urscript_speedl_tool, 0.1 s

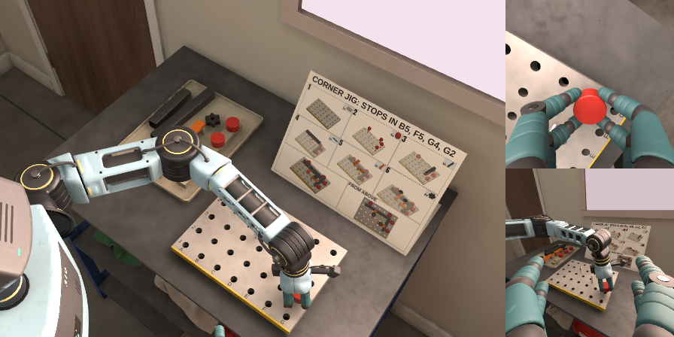R 13 872 277, 16 15 98, 99 2 -16, 112, tips 19 -66 131, 19 66 131, -19 66 131, -19 -66 131. L 109 1121 475, 14 99 -2, -12 0 -99, 19, tips 20 17 131, 19 -18 131, -19 -14 130, -19 14 129. Base. Camera 1192, 0 81 59, 100 0 0

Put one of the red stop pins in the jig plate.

speedl(in_tool([0.000, 0.000, 0.000, 0.00, 0.00, 0.00]), a=5) # right
rq_move(0) # right
set_thumb([0.000, 0.000, 0.000]) # right
set_index([0.000, 0.000, 0.000]) # right
set_middle([0.000, 0.000, 0.000]) # right
set_ring([0.000, 0.000, 0.000]) # right
speedl(in_tool([0.000, -0.003, 0.002, 0.05, -0.29, -0.03]), a=5) # left
rq_move(246) # left
set_thumb([0.000, 0.000, 0.000]) # left
set_index([0.000, 0.000, 0.000]) # left
set_middle([0.000, 0.000, 0.000]) # left
set_ring([0.000, 0.000, 0.000]) # left
set_base([0.000, 0.000, 0.00])
